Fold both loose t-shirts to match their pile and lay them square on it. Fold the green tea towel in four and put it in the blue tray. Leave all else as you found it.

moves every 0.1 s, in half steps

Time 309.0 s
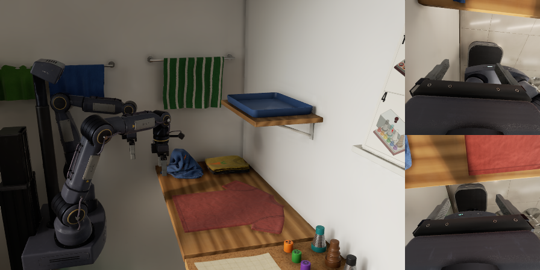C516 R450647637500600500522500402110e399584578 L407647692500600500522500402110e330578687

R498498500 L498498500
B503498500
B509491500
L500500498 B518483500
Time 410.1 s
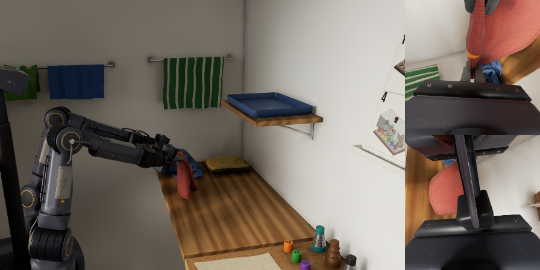C516 R472630629553534578544411509007e384581539 L466630657570540559456589490007e350582618

R533454507497500508500e485514553 L533452507499502508500
R529456507497500508500e486516557 L531456507499500506500
R526464505497500506500 L528464505500500504500
R518474502500500504500 L520474502500500504500
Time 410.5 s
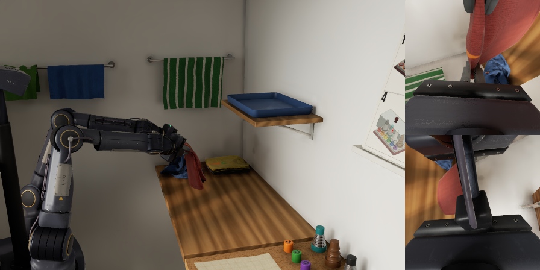C516 R479621631551538577548413511007e382583549 L473621658568545558452587490007e355585620

R510486501 L508484501
hold
hold
L498498500
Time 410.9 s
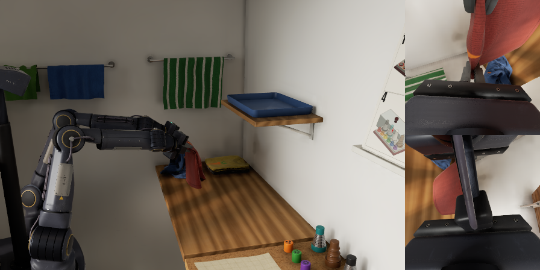C516 R481620631551539577549414511007e382584550 L474620659567545558451587489007e357585620

hold
hold
hold
hold
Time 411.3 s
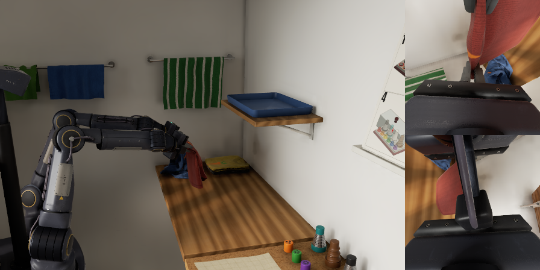C516 R481620631551539577549413511007e382584550 L474620659567545558451587489007e357585620

hold
R498498498500500502500
hold
hold
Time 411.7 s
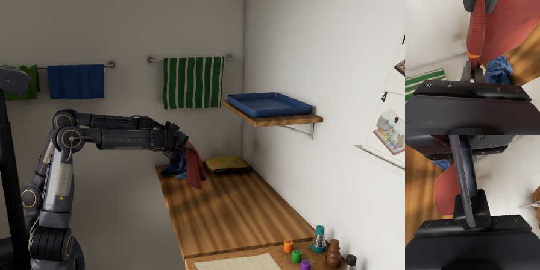C516 R481620631550539577550414511007e382584550 L474620659567545558451587489007e357585620

hold
hold
hold
hold
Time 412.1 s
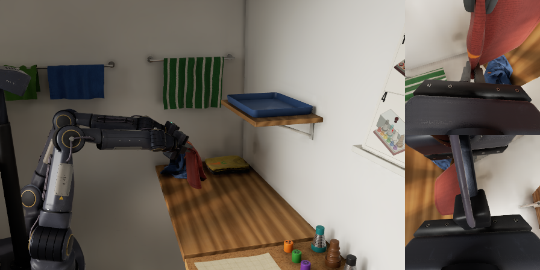C516 R481620631550539577550414511007e382584550 L474620659567545558451587489007e357585620

hold
hold
hold
hold
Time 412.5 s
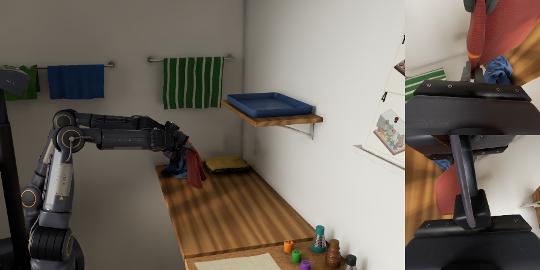C516 R481620631550539577550414511007e382584550 L474620659567545558451587489007e357585620

hold
hold
hold
hold
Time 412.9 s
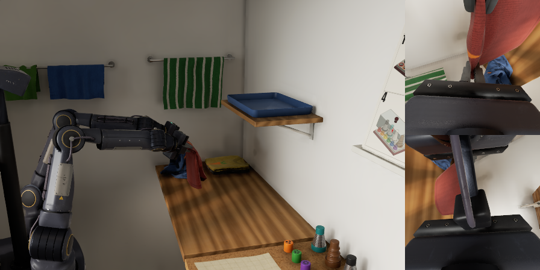C516 R481620631550539577550414511007e382584550 L474620659567545558451587489007e357585620

hold
hold
hold
B502500500
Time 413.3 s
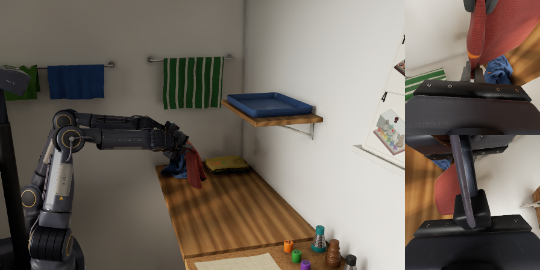C516 R481620631550539577550414511007e382584550 L474620659567545558451587489007e357585620

B508502500
B519504500
B530507500
B540509499
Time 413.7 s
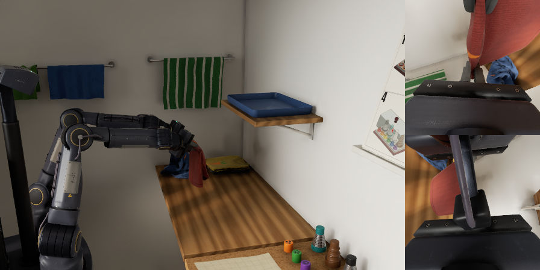C516 R488620637550539577550414511007e388584555 L482620665567545559451587489007e363585625

B549512499
B555513500
B559514500
B564514499
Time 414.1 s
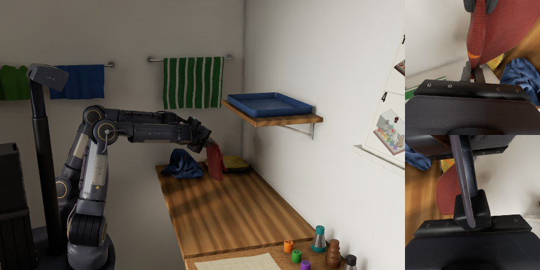C516 R507620654550539577550414511007e406584571 L501620681567545558451587490007e380585641

B565515499
B562514499
L492492495500500500500 B561514499
R498500500 B554513500
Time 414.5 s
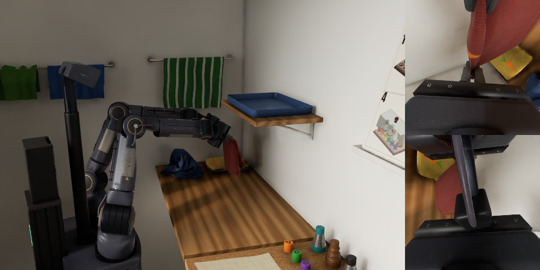C516 R528620672551539577550414511007e427584589 L522620699567546558451586489007e402585659

B548512500
B539509499
B530506499
L498498496 B519504500
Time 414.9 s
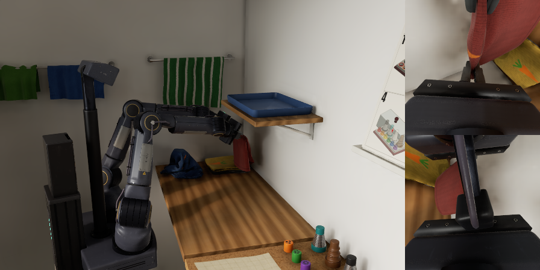C516 R541620682551539577550414511007e440584601 L534620710568546558451586489007e415585671

hold
hold
hold
hold
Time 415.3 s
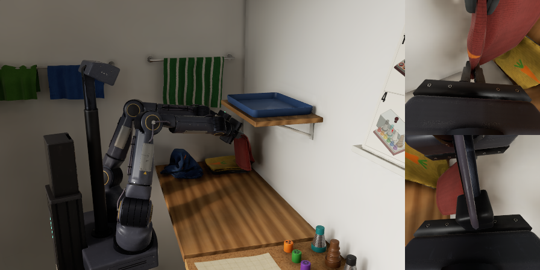C516 R540619682551539577550414511007e442584602 L534619710568545558451587489007e417585672

hold
hold
hold
hold
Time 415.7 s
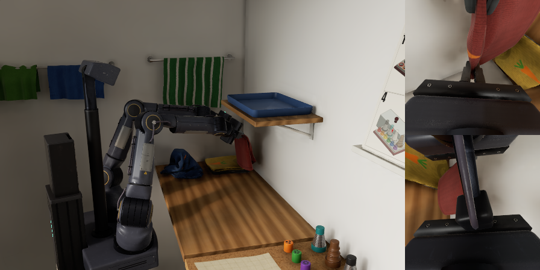C516 R541620683551539577550414511007e442584602 L535620710568546558451586489007e417585672

R499500508 L499500508
R502502518500500498500 L502502520500500498500
R503504532500500496500 L503504532500500496500
R504504539503500494500 L504504541500500496500
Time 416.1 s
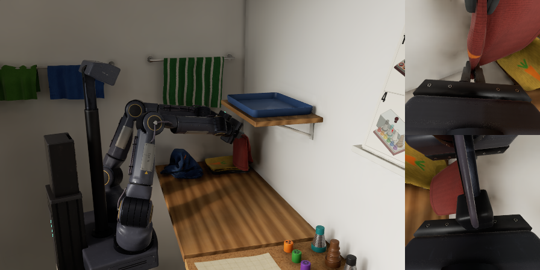C516 R542621688551538577548413511007e443586605 L535621715568544558452587490007e417586674

R506504545503500494500 L506504545503500494500
R506504545503500494500e503526549 L505504547503500494500
R505504547501500494500e503528549 L505506547501500494500
R505504549501500494500e510526539 L505504547501500494500
